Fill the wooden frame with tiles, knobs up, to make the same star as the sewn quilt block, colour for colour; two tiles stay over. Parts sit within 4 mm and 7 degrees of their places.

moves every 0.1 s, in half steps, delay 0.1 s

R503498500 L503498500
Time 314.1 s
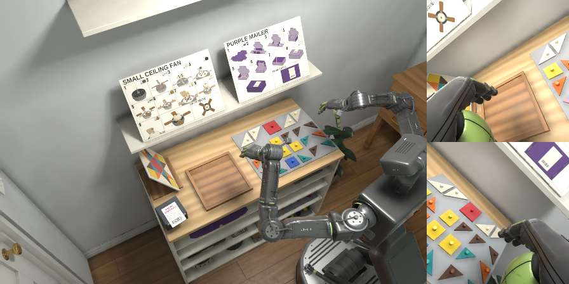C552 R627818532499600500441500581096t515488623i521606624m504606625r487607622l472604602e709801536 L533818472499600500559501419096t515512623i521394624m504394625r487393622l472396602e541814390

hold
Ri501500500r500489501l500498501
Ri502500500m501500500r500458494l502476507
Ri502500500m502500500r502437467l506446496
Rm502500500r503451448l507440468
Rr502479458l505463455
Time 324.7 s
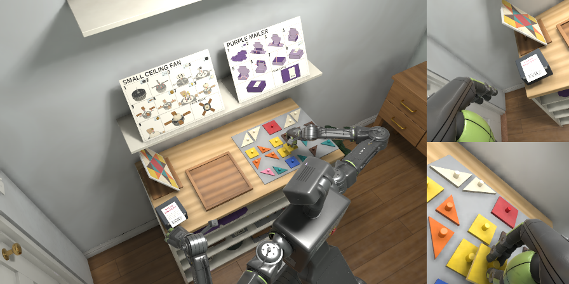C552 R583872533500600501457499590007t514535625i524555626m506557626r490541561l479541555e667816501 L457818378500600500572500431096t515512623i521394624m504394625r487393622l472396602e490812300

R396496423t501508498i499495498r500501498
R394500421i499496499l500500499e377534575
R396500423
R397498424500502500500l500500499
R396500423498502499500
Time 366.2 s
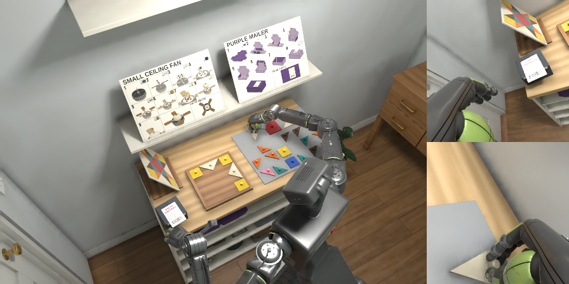C552 R541885573500600500413500549007t515534625i525555627m507557626r490540566l479539559e624825521 L457818379500600500572500431096t515512623i521394624m504394625r487393622l472396602e489813301

Rr500500497
Rt501506498l501500497
Rr500500497
Ri500497499r500500497l501501498
R501494498l500501498
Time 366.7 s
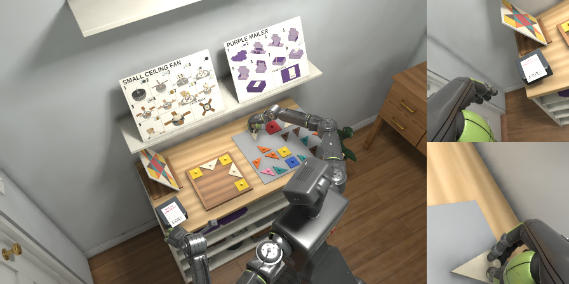C552 R541886573500600500413500549007t515536624i523556626m506558625r490540562l479539556e624825521 L457818379500600500572500431096t515512623i521394624m504394625r487393622l472396602e489813301

R501474498r499501498
R498454493500502500500
R491448473500506500500
R480454450500512500500e513470500
R470466427500516500500
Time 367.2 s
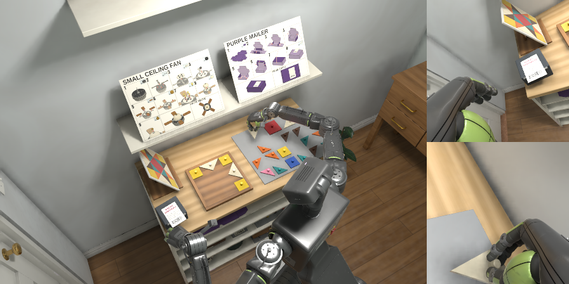C552 R539876568500600500415500553007t515536624i524556626m506558625r490541560l479541554e626821521 L457818379500600500572500431096t515512623i521394624m504394625r487393622l472396602e489813301

R462478411500520500500r500501499l500500499
R456488396500524500500t501506498m500497499
R454492389499526502500
R453496386499526502500
R452498388498526499500e442496506
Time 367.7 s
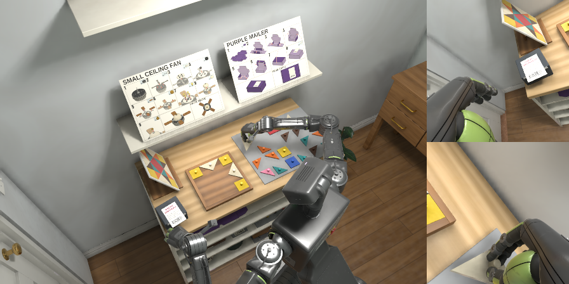C552 R528873543500600501427499568006t515536624i524556626m506558625r490542559l478541553e624819521 L457818379500600500572500431096t515512623i521394624m504394625r487393622l472396602e489813301

R452498388498526499500e422494503
R452498388500526500500e414498500
R452498388500528500500e402506493
R454498389500528500500e391504485
R452498388499526502500e384502474
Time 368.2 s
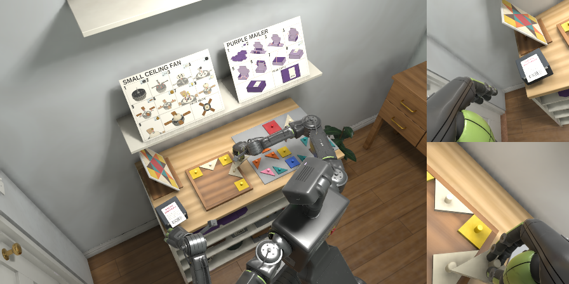C552 R514873510500600501448499585006t515536624i524556626m506558625r490542559l478541553e597819520 L456818379500600500572500431096t515512623i521394624m504394625r487393622l472396602e489812300

R454500389500526500500
R457500392500526500500i499496499r500500499
R461502400500524500500
R466508413499520502500e412502448
R470510427499516502500e424486447 Le505494496
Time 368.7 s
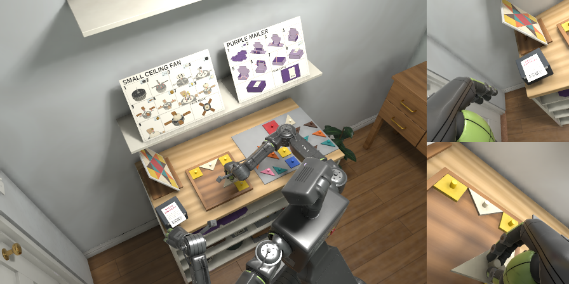C552 R502874482500600500468500595006t515536624i524556626m506558625r490542558l478540553e568821508 L456819378500600500572500431096t515512623i521394624m504394625r487393622l472396602e489813301

R479512446500512500500e443488456
R486514462498508499500t501505499m500498499e462494468
R495510481498504499500t500504499i499497498e479500481
R500502493499502502500r500500501e494494495
Ri499498499l501500501e498496499
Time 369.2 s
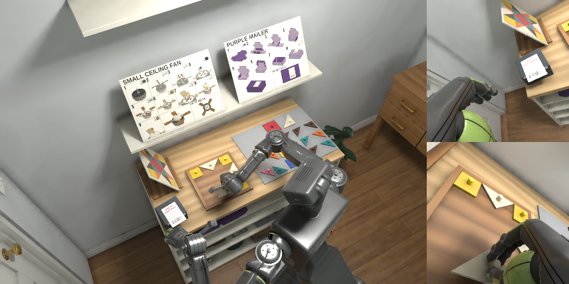C552 R498877473500600500475500597007t515535624i524555625m506558625r490542558l478540553e559819501 L456819379500600500572500431096t515512623i521394624m504394625r487393622l472396602e489813301

Rr500500502
R502496501
hold
R503498502
hold
R503498502
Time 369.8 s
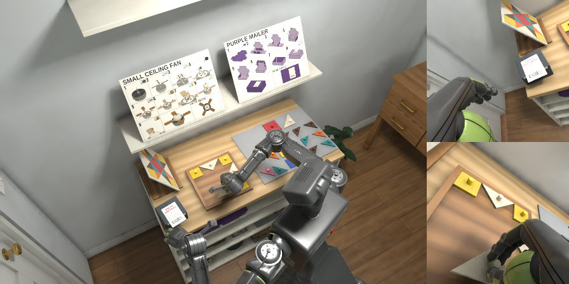C552 R498877473500600500475500597007t515535624i524556625m506558625r490542560l479540554e560819501 L456818378500600500572500431096t515512623i521394624m504394625r487393622l472396602e489813301

hold
hold
hold
R503512500502498497500t501505499i499497499r500500499
R501526498504496495500
R501528498
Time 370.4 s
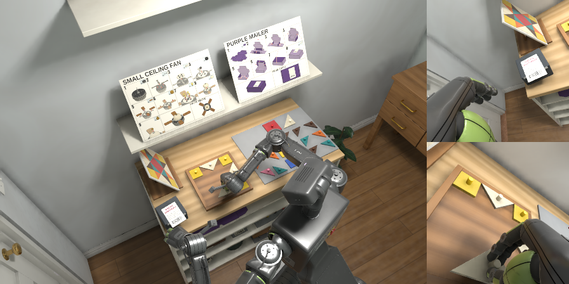C552 R498879473501600501474500596007t515535624i524556625m506558625r490542560l479540554e559820500 L457818379500600500572500431096t515512623i521394624m504394625r487393622l472396602e489813301

R503520500l500500499
R504512498
R505506496
R505506496
R504506498
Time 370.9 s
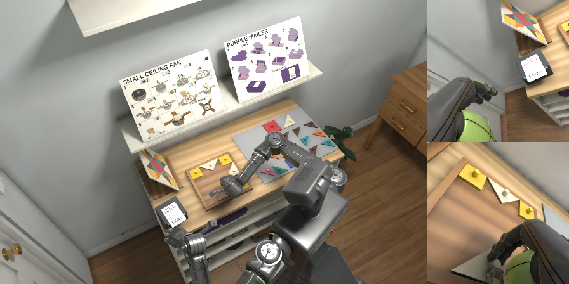C552 R498884473502600501473499596007t515535624i523556625m506558625r490542559l479540553e559823500 L456818379500600500572500431096t515512623i521394624m504394625r487393622l472396602e489813301

hold
Rt501506498i499496499m500497499
Rr500500499
hold
Rt501504499i500497499m500498499
R503500500t500502500i500499500m500499500
R503498500t500499500i500501500m500501500r500500501
Rt500497500i500504500m500504500
Rt500495500i500505500m500505500
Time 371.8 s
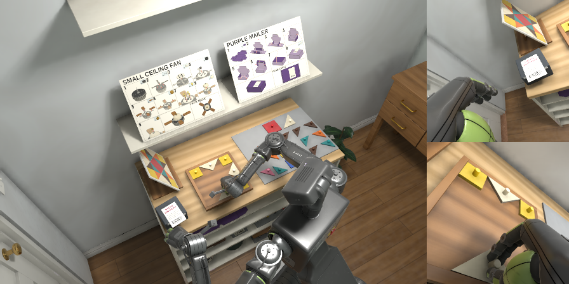C552 R498884472502600501473499596010t515534624i524557626m506560625r490542559l479540553e559823500 L456818378500600500572500431096t515512623i521394624m504394625r487393622l472396602e489813301

R503492500t500492500i500510500m500507500r500500502l500499502
R503484500t500492500i500509500m500504500r500498503l500499504
R505470504t500497500i500505500r500498504
R508460509i500500499l501500504
R524460528t500502500i500498500r500500502l501500502
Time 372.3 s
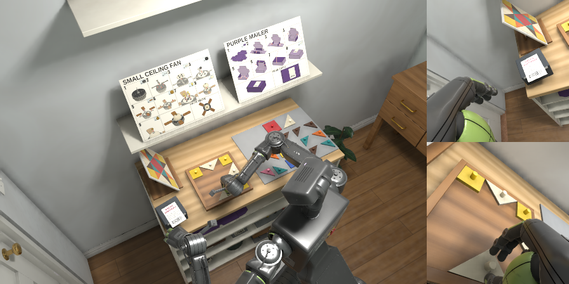C552 R499880473502600501473499596025t515527624i524567626m506566625r490540563l478539557e559821500 L456818378500600500572500431096t515512623i521394624m504394625r487393622l472396602e489813301

R542466550i500499500r500500502l500500502e547472541
R561478572l500500501e566452548
R571488582r500501501e584458554 Le504498498
R578494590r500501501e601478555
R580494594e612488551
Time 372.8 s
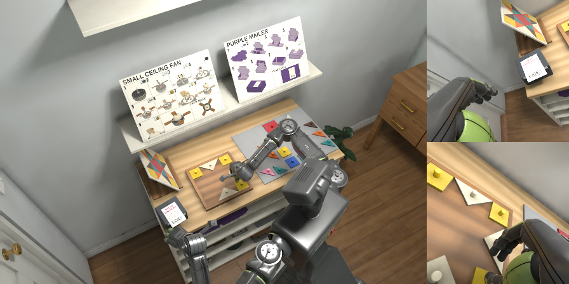C552 R514874492501600501473499596023t515528624i524565625m506566625r490540566l479539559e580812514 L457818379500600500572500430096t515512623i521394624m504394625r487393622l472396602e489813301

R581498598500500500500e615494540
R581498595499500502500e620502531 Le503498500
R581500595e627510522
R581500595
R581496598
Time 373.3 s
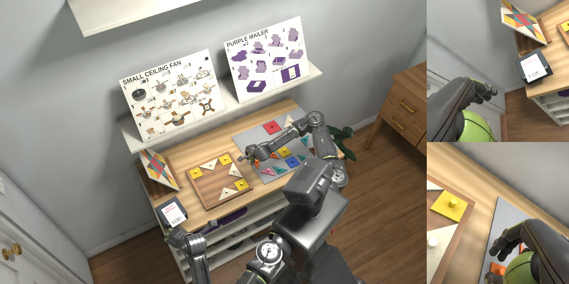C552 R536874518501600501473499596023t515528624i524565625m506566625r490540566l479539560e613813522 L457818379500600500572500431096t515512623i521394624m504394625r487393622l472396602e489813301

R581498598
R581500598e603502483
R580500596
R578498595
R580498596
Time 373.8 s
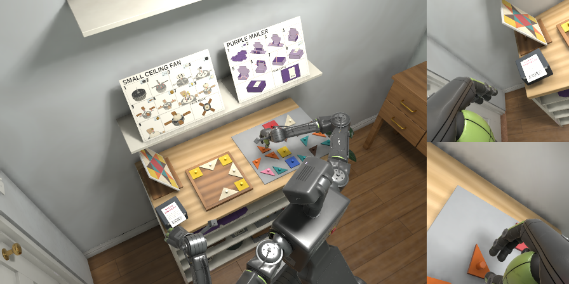C552 R557874545501600501473499596023t515528624i524565625m506566625r490540566l479539560e640814517 L457818379500600500572500430096t515512623i521394624m504394625r487393622l472396602e489812300

R581498595499500502500
R580500594
R578500595
R578500595
R575502593
